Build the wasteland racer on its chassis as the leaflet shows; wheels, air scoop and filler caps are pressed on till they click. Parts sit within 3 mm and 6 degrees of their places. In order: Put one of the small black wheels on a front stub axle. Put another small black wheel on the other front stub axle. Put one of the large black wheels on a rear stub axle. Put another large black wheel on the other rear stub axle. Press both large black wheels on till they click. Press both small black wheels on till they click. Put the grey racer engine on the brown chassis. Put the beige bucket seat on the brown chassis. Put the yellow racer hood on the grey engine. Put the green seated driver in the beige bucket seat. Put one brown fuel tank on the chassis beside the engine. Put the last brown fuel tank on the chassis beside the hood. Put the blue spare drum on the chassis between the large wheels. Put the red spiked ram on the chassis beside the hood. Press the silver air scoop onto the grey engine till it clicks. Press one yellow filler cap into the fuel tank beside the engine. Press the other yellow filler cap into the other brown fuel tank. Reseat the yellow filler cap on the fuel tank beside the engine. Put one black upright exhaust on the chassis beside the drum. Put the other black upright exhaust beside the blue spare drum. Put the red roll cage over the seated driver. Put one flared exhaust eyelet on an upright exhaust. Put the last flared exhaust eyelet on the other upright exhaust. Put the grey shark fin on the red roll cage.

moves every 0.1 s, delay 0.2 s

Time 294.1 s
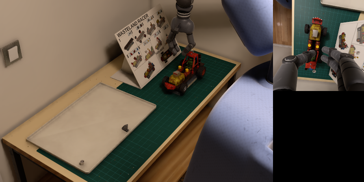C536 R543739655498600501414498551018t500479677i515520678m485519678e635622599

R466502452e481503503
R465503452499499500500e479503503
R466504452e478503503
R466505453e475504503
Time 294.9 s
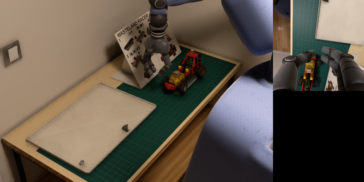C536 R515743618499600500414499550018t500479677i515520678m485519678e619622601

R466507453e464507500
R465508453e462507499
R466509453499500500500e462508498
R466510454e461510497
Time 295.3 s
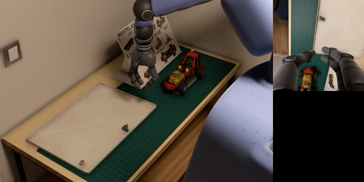C536 R500746599500600501413499550018t500479677i515520678m485519678e604624601

R466510454e459509495
R466510453e457509493
R466510453e458510492
R466511453500499500500e456511490
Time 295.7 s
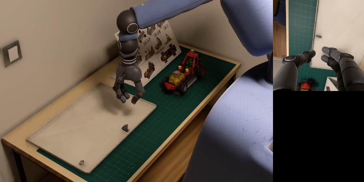C536 R485751580500600500413500550018t500479677i515520678m485519678e587626599

R466512454e456514489
R466512454e456514487
R467513454e455514484
R467514454e455515482
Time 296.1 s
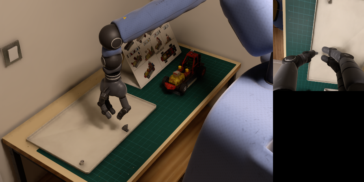C536 R470757561500600500413500549018t500479677i515520678m485519678e567630595

R466514454e456518481
R467515454e458518480
R468517456e459517478
R470518458e461517477
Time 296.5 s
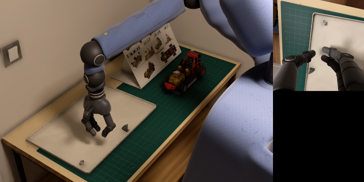C536 R456763542501600500413501549018t500479677i515520678m485519678e547635587

R473518463
R481517474500499500500
R490515486
R496509494
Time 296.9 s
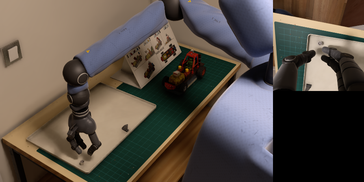C536 R443771526501600500413501549018t500479677i515520678m485519678e530642578

R499503497
hold
hold
hold
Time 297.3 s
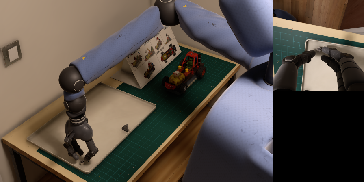C536 R442775523501600500412501548018t500479677i515520678m485519678e526646575

hold
hold
R501500500
hold
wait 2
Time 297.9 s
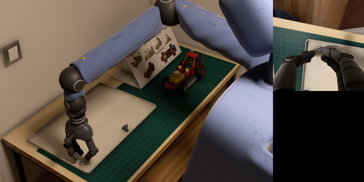C536 R442775524501600500412501548018t500479677i515520678m485519678e526646575

R500503498499500500500
R500508499
R500509499
R500507499
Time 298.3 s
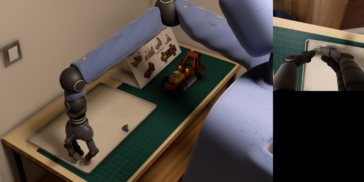C536 R442776524501600499413501548018t500479677i515520678m485519678e526647575

R500506499
R500507499
hold
R500501498
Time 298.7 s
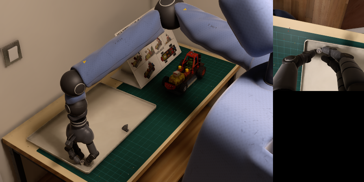C536 R442780524501600499412501548018t500479677i515520678m485519678e526650575

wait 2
R500500499t500505500i500494500m500495500
hold
Rt500505500i500494500m500495500
Rt500505500i500494500m500495500
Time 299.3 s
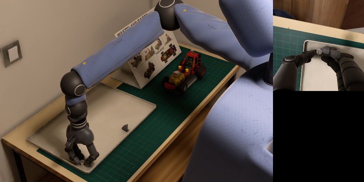C536 R442781524501600499412501548016t500480677i515519678m485519678e526651575

Rt500501500i500499500m500495500
Rm500495500
Rm500495500
Rt500504499i500496499m500499500
